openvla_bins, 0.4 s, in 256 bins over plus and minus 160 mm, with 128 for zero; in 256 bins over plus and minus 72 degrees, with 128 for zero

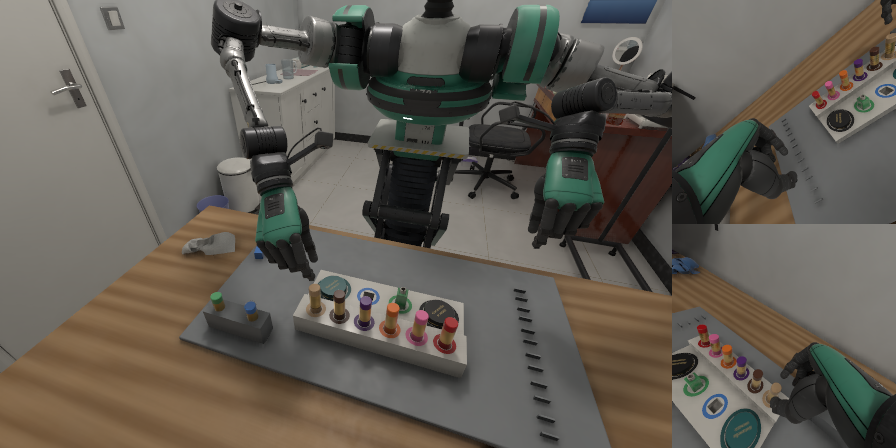R -42 69 520, 36 79 50, -4 55 -84, 18, tips 15 24 125, 15 70 125, 6 44 74, -10 40 66, -21 39 60. L 344 17 524, 0 80 60, 31 -57 76, 15, tips 15 -26 125, 16 -68 126, 6 -43 74, -10 -40 66, -21 -39 60. Base. Camera 1292, 0 -81 -59

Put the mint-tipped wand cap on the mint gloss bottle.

52 135 127 129 110 136 46 128 128 128 128 128 128 128 128 128 128 128 128 128 128 128 128 128 128 128 128 128 39 128 128 128 128 128 128 128 128 128 128 128 128 128 128 128 128 128 128
